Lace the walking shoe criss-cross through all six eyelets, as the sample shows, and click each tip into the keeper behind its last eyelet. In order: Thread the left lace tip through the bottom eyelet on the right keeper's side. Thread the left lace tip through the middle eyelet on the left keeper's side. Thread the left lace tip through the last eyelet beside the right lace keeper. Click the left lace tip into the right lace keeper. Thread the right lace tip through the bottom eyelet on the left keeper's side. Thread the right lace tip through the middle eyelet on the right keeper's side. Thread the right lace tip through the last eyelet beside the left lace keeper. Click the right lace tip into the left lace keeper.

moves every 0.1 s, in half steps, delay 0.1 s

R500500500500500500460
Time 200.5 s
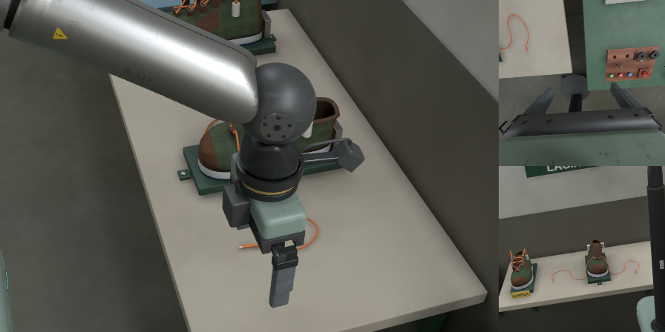C543 R510659382500600500532500405110e425569381

R497504516501500497460
R495510538500500496460
R493514560502498495460
R490518574504498494466
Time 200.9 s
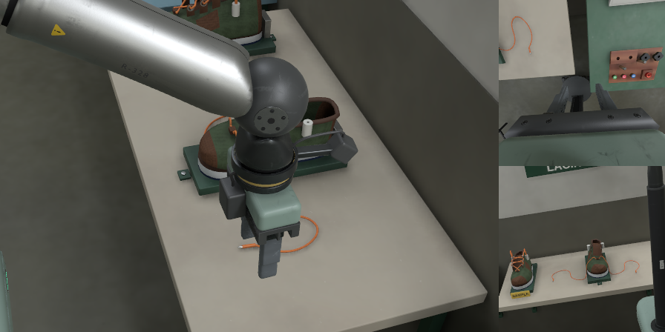C543 R509661390503600501532500405030e424569382

R488522588504498492500
R486526606505498490500
R484528617504496488500
R483528620504496488500
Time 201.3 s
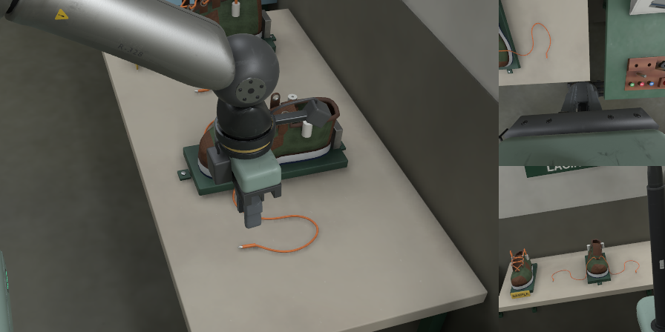C543 R506667413510599504534500406018e423569385

R484530623507498489500
R483530624507498489500
R482530622506496487500
R484530622506496487500
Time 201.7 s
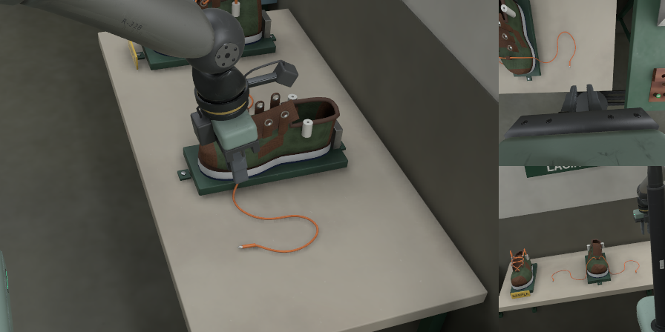C543 R502674440519598508536501407018e426571392

R484530623506496487500
R484528623506498487500
R484528622507498489500
R484530622505496490500
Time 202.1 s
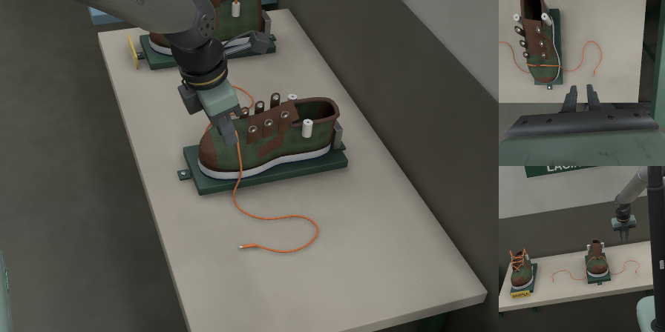C543 R499680468528595512538501408018e432575405

R484530622504496488500
R484530622506498487500
R484530622506498487500
R486530621506496487500
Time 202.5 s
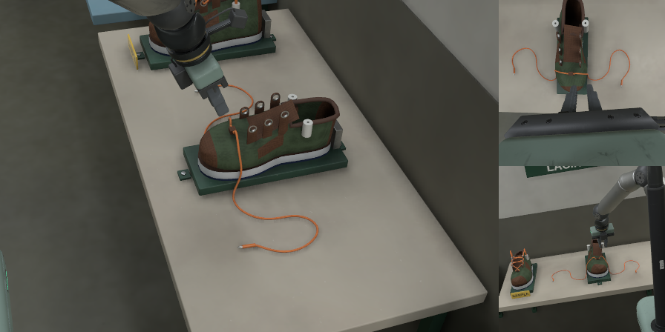C543 R495687495536592516540500408018e433583423

R484534622507496489500
R484538617505498490500
R487544614503498490500
R487548612504498492500
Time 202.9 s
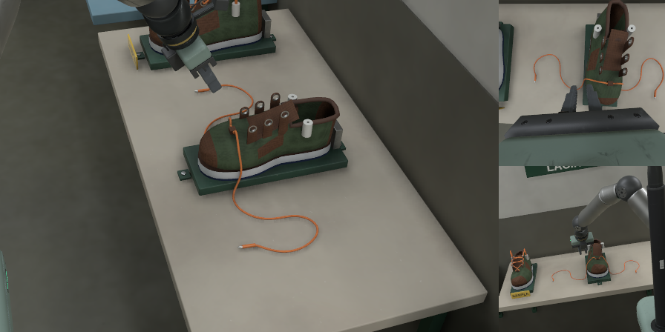C543 R492696522542588520542500409018e432596442

R489554607504498494500
R489560602
R489566596501500497500
R490572592
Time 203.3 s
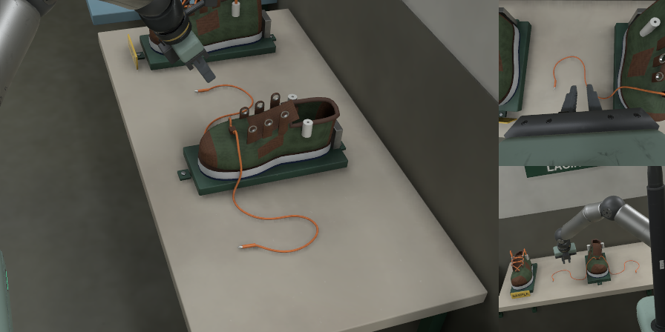C543 R489709545545587521543500410018e432617458

R490566583
R494558570
R496544553
R498530535
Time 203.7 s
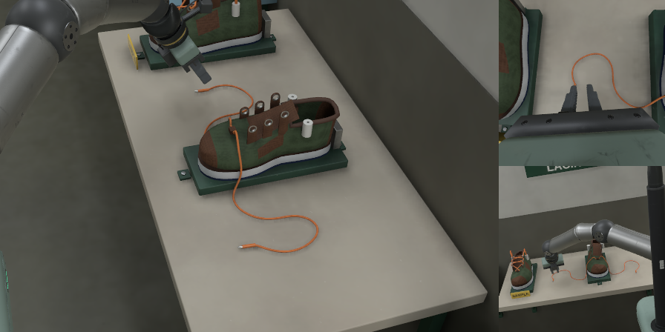C543 R487722561545587521543500410018e432642468

R501516519
hold
hold
R500498500
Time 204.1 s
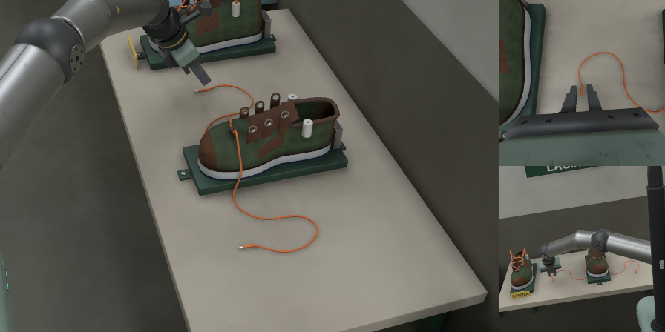C543 R487724564545587521543500410018e433647469

R500500500500500500496
R496510501500498500500
R492526501
R491534499
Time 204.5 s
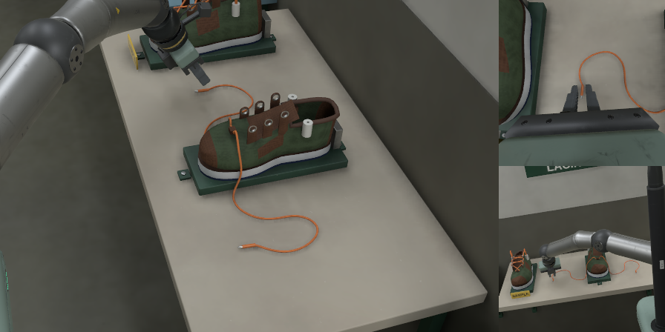C543 R486727564545587522543500410014e432648469

R496528500
R500518500
R500508500
hold
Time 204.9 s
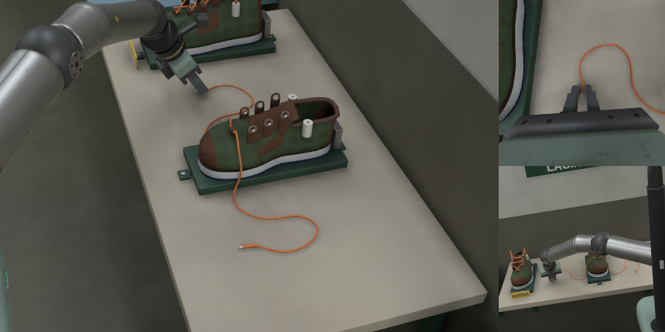C543 R485731564545587522543500410014e432651470

hold
R500500500500500500486
hold
hold
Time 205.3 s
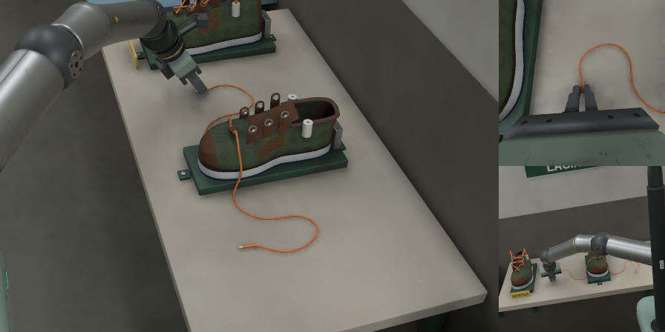C543 R485730564545587522544500410000e432650470

hold
hold
hold
R502504499500500500514
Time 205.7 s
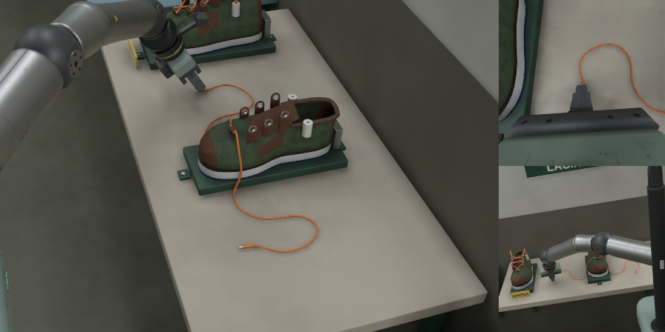C543 R485731564545587522544500410000e432650470

hold
hold
hold
hold
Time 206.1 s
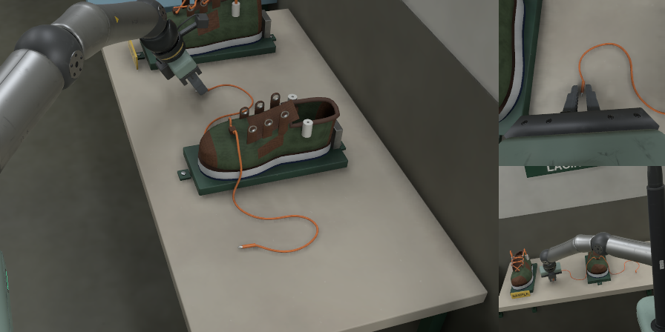C543 R485731564545587522544500410014e432651470

R503502501
R505506502
R505508502
R503504501
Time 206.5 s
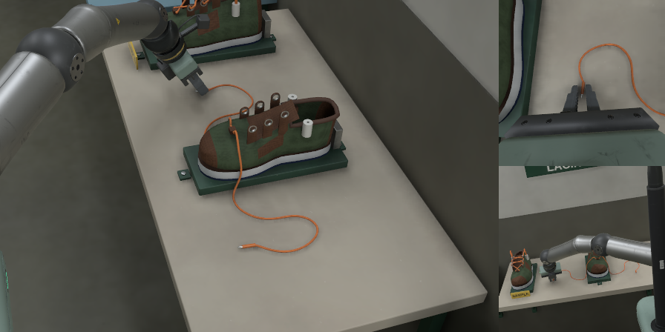C543 R486732564545587522543500410014e432652470

hold
hold
R501502502
R501500502
hold
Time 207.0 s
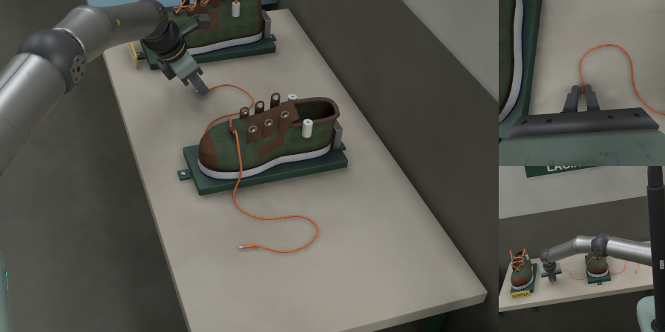C543 R486732564545587522543500410014e432653470

R500500500
R500500500500500500486
R500500500
hold
hold
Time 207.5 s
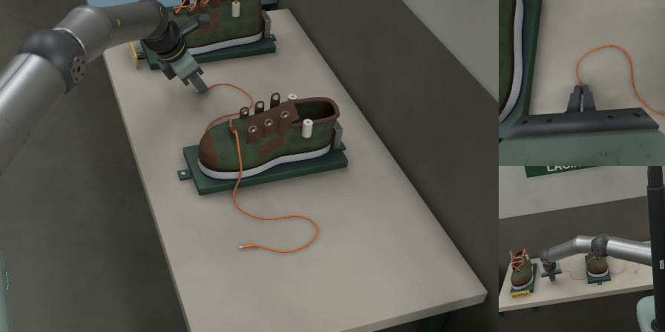C543 R486732564545587522543500410005e432653470

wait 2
R498494488500476500500
R493488475500452500500
R486488463500436500500
R483500455498422501500
